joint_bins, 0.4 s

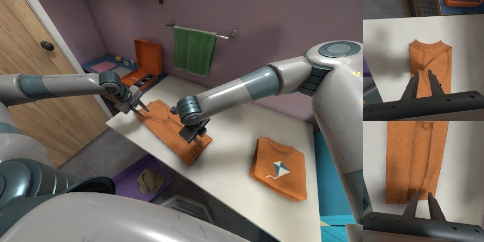R joints 100 1 -107 121 -101 86 58, 452 44 66, 29 -14 -95, 84 -44 32, 30. L joints 92 77 -102 129 72 -64 -53, 518 374 65, 34 -13 -93, 88 -30 36, 30. Torso joints 629. Base. Head 18 50. Camera 128 26 569, 61 20 -77, 31 -95 0

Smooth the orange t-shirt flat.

125 126 134 107 139 128 136 65 128 125 132 122 132 115 163 65 128 128 128 128 128 128
